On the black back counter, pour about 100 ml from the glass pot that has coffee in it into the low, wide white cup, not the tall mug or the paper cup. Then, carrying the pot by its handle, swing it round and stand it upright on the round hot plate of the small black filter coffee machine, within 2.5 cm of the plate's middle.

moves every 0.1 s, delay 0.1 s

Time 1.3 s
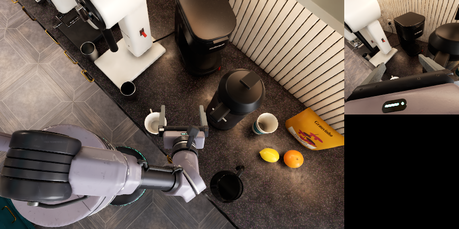C576 R510686302500557582600501500110e453592252

hold
R500502499499498498500
R501505498497496495495
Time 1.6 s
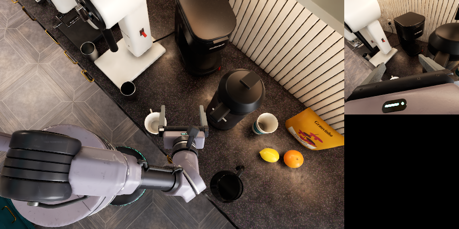C576 R510686302500557582600500501110e453592252

R501509496495492491500
R502514494492488487495
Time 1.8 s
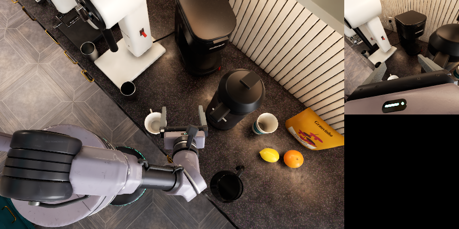C576 R510688301499560580600493507105e453592253

R503517493490486483500
R504519492489484481496
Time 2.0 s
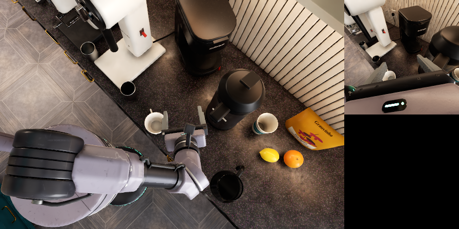C576 R511692300498566575597482518100e454592253

R504520491488482480500
R504521490487482479495
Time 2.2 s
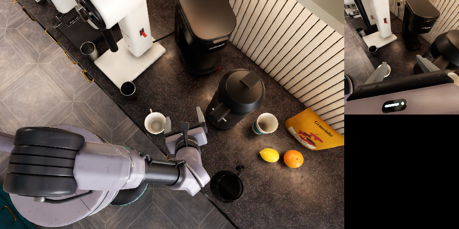C576 R512696298499572569589470533096e454592254

R505521490487482480500
R505520490487482481496
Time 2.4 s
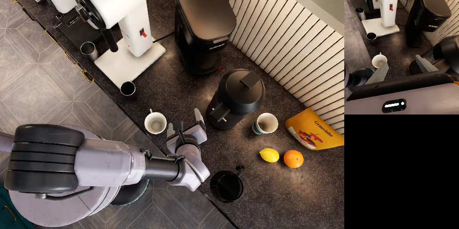C576 R513701295501578562578460549091e454592255

R505520490487481481500
R506520489487481480495
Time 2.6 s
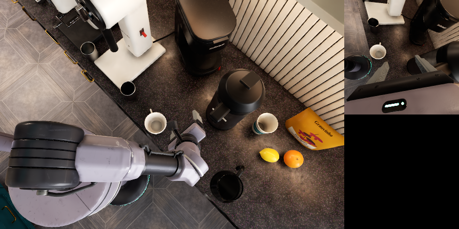C576 R514705293504584555563455563087e454592256

R506520489487481481500
R506519490486481482496
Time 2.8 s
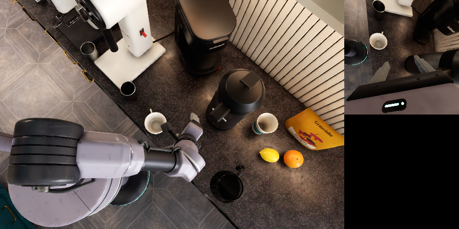C576 R515710291509587548546454576082e454592257

R507519490486481482500
R508518490485481482495
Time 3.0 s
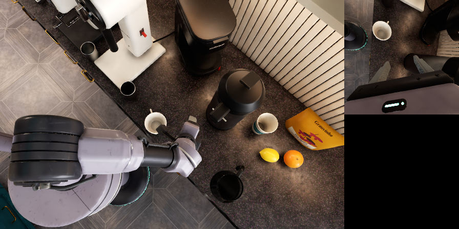C576 R517714289515590540528457586078e454592259

R507518490485481483500
R508517490485481484495
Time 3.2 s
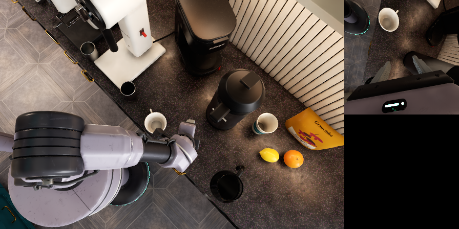C576 R519718286521592533509465593073e455593260

R509517491484480485500
R509516491482480486496
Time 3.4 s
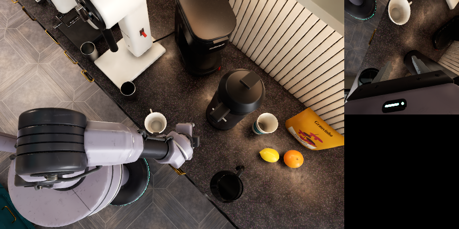C576 R521722284527593526490476597068e456594262

R509516490481481487500
R507516489480481488495
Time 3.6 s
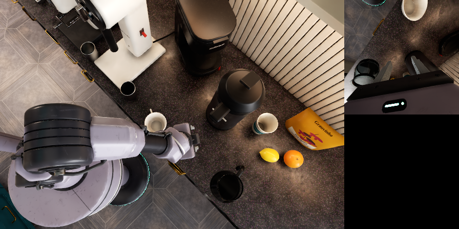C576 R523725282532593517474491596064e458595264

R508515489480481489500
R510514491480481490496
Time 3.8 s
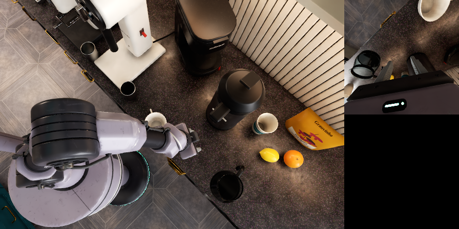C576 R525728280538592509459508591059e460596266

R511514492479482491500
R511513492478482492496
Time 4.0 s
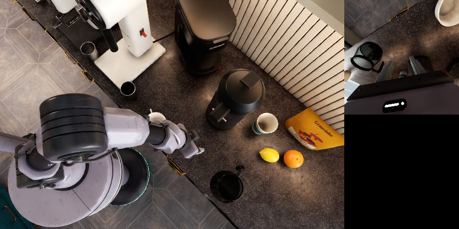C576 R527731278543590500448525582055e462599269

R510512491476482494500
R509511490475484495495
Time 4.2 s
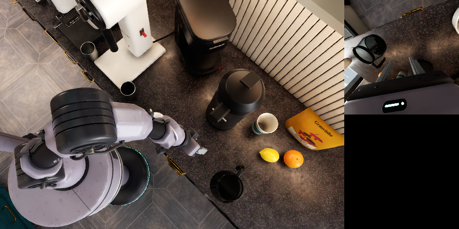C576 R530734276548587491438541567051e465602273

R509510490475485497500
R511509492475484498496
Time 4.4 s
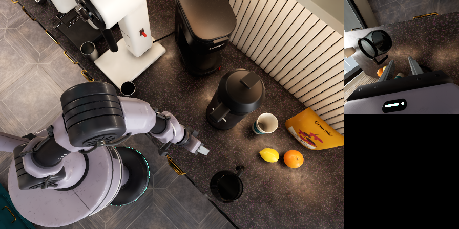C576 R532736274551584481432553551046e468605277

R511509492474485498500
R512508493474486499496
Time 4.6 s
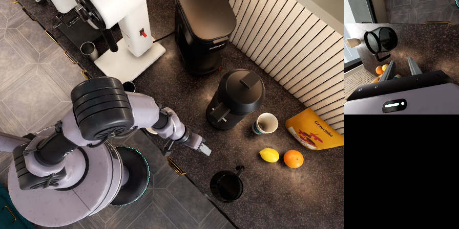C576 R534738272555579472427562531042e471609281

R513507494474486500500
R513506495473486500500
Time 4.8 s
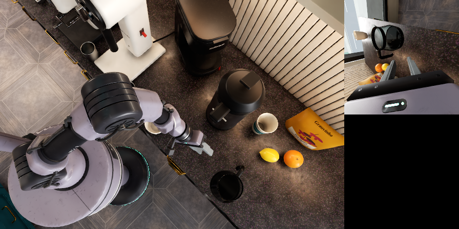C576 R537740271558573464425565510038e474614285

R513505495473486500500
R514505496473487501500
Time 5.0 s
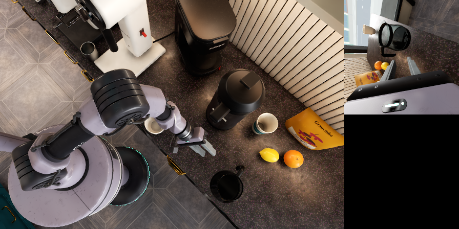C576 R540741270562565456424564488038e476620289

R515504496473488501500
R515504497473488502497
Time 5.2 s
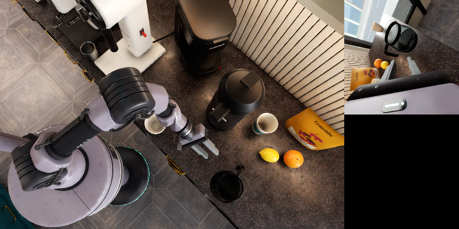C576 R544741269565557450425558468038e479626292

R515504498472488502497
R516503498472489502500
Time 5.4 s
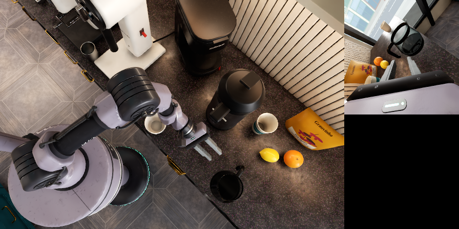C576 R547742268569548445428548450038e481633295

R517503498473489502497
R518504498473489502500
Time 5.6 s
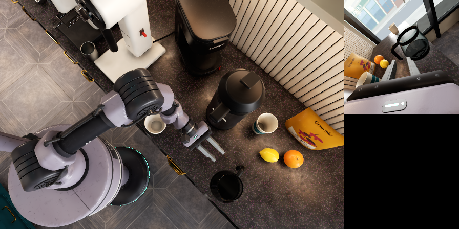C576 R551743268573538442431534436035e483640297

R519505497474490502500
R519506496477491502500
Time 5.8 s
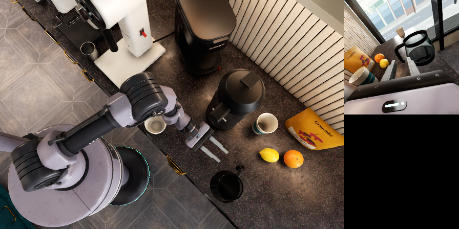C576 R555744267576528442436518425035e485647297

R516506496482493502500
R512505496487495501500
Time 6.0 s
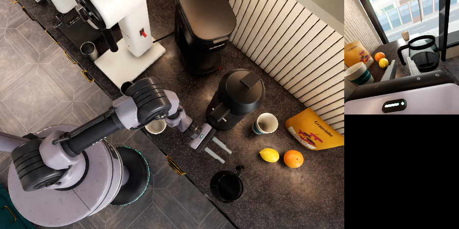C576 R559745266579521442440505420035e487653296

R506504497493497500500
R502502499
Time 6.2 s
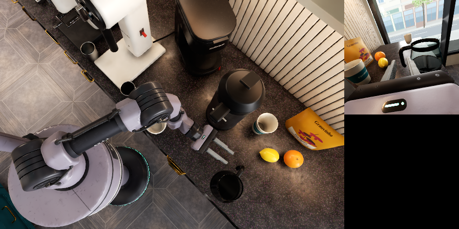C576 R560746266580518443442500419035e488656296

hold
hold
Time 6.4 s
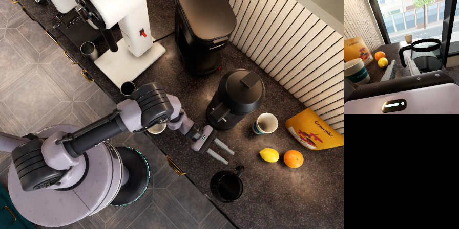C576 R560746266580518443442500419035e488656296

R507505495500499500500
R515509489
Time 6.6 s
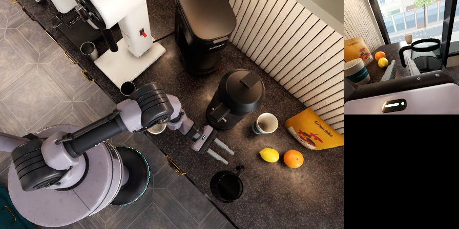C576 R562747265581518443442500418035e489657295

R521512485500499500500
R524514483
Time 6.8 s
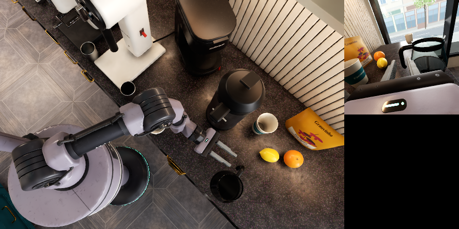C576 R566749262581517443443500418035e490661291

R526512482500499500500
R525509482
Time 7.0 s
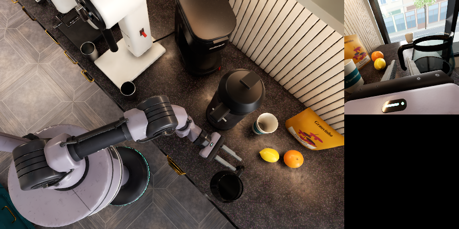C576 R572752258581517443443500418035e492665287

R520505486
R513503490
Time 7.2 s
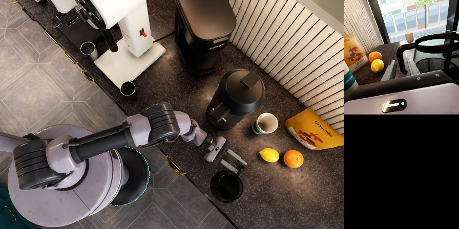C576 R577753254581517444443500418035e493667284

R506502495
R502500498
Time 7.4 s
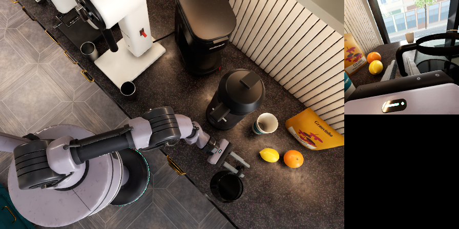C576 R578754253581517444443500418035e494668282

hold
R500500500500499500465
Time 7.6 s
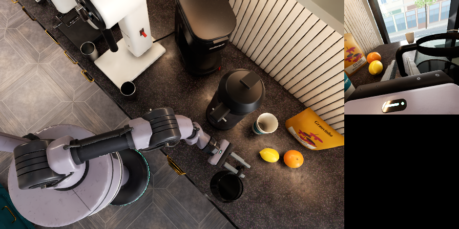C576 R578754253581517444443500418035e494668282

hold
hold
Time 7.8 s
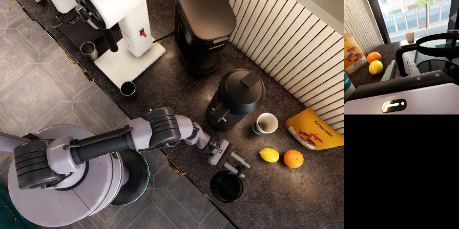C576 R578754253581517445444500417035e494668282

hold
hold
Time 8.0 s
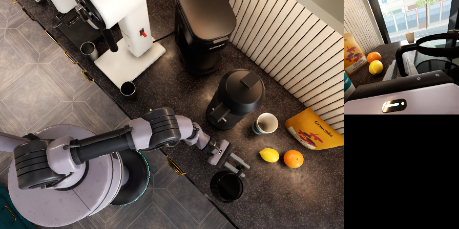C576 R578754253581517445444500417017e494668282

hold
R500498500
